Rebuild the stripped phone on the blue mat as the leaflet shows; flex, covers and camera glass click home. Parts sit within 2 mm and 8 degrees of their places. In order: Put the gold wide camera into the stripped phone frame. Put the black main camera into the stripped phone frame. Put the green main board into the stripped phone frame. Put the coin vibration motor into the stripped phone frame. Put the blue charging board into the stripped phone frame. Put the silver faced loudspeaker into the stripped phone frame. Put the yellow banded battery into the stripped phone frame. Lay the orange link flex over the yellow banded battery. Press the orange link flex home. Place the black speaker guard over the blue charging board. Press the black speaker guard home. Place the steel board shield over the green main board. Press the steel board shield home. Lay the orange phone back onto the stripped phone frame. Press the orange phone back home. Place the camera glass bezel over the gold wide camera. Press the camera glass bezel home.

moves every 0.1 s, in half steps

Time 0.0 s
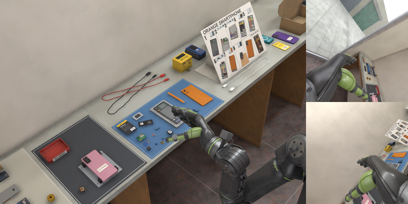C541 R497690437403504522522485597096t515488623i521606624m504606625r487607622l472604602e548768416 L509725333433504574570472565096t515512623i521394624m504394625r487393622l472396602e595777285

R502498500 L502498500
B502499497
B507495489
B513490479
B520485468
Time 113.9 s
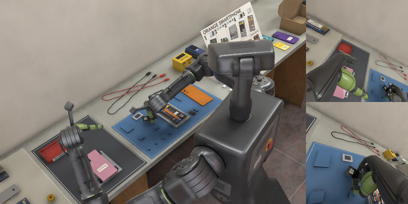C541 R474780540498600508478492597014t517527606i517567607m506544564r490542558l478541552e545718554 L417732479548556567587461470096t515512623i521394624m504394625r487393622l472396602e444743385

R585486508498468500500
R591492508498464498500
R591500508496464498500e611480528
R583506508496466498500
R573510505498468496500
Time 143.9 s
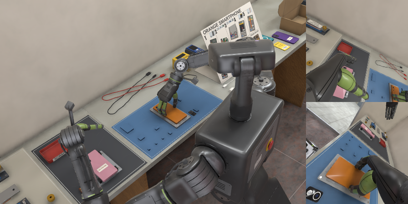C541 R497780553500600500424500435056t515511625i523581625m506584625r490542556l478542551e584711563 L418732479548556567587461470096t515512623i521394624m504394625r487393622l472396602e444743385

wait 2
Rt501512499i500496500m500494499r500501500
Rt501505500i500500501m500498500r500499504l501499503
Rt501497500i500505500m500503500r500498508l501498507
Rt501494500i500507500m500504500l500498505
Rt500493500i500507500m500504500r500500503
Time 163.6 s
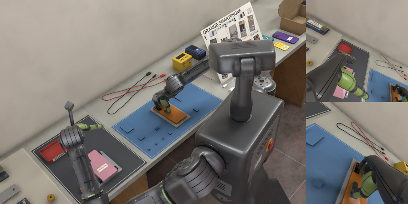C541 R488782555504600495442507581027t516518607i516576610m506543574r490540566l479539559e570710563 L418732479548556567587461470096t515512623i521394624m504394625r487393622l472396602e444743385

R502486500i499503500
Ri500498497
Ri501497496
Ri501497497
R502496498t499495504i499506505
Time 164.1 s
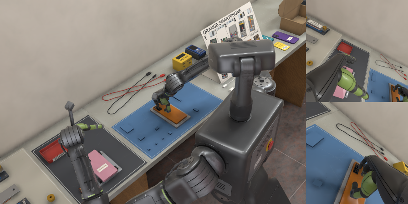C541 R488780555505600494442508581027t516518607i516577609m506543574r490540566l479539559e570709563 L418732479548556567587461470096t515512623i521394624m504394625r487393622l472396602e444743385

R502486500t499492508i499508508
R502472500t499493507
R504454498508492503500e506476501
R508438497519484506500t500498502e518470502
R520424498525480510500t500499501e536470503
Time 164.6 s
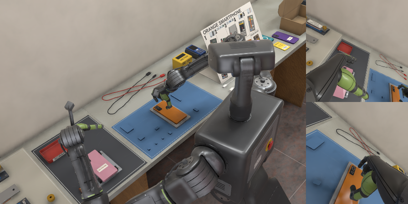C541 R488773555504600498439504579039t515510615i515585616m506543574r490540566l479539559e573705563 L418732479548556567587461470096t515512623i521394624m504394625r487393622l472396602e444743385

R532416499529476513500e554474501
R549416504532472515500e582480498
R565422506532470517500e612490492
R579434509530472519500
R589452512526474522500
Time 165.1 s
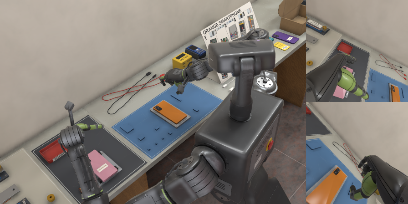C541 R502750557485595528422472556040t515509615i515585616m506543574r490540566l479539559e599701561 L418732479548556567587461470096t515512623i521394624m504394625r487393622l472396602e445743385

R587472512522476518500
R577488511517482514500
R557504511509490509500
R537514509
R516510505
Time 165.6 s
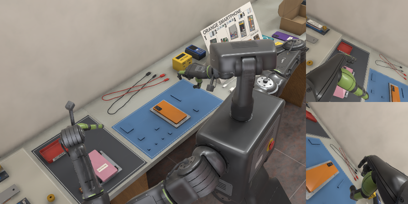C541 R520748561471588536419457540040t515509615i515585616m506543574r490540566l479539559e629707546 L418732479548556567587461470096t515512623i521394624m504394625r487393622l472396602e444743385

R504502502
hold
R502498498
hold
hold
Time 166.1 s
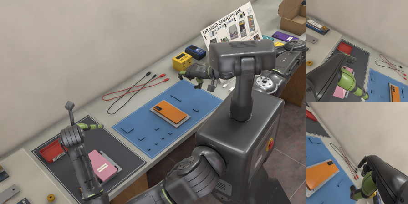C541 R521748561471589536419457540040t515509615i515585616m506543574r490540566l479539559e630707546 L418732479548556567587461470096t515512623i521394624m504394625r487393622l472396602e444743385

hold
hold
hold
hold
hold
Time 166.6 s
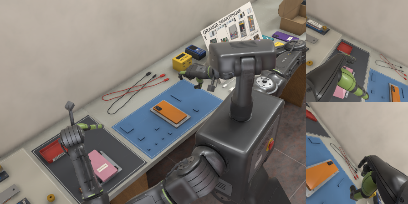C541 R521748561471589536419457540040t515509615i515585616m506543574r490540566l479539559e630707546 L418732479548556567587461470096t515512623i521394624m504394625r487393622l472396602e444743385

hold
hold
hold
hold
hold
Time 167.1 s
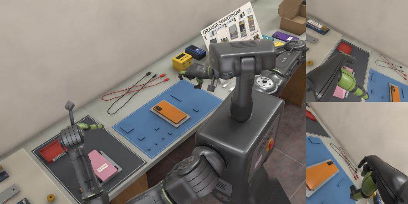C541 R521748561471589536419457540040t515509615i515585616m506543574r490540566l479539559e630707546 L418732479548556567587461470096t515512623i521394624m504394625r487393622l472396602e444743385

done
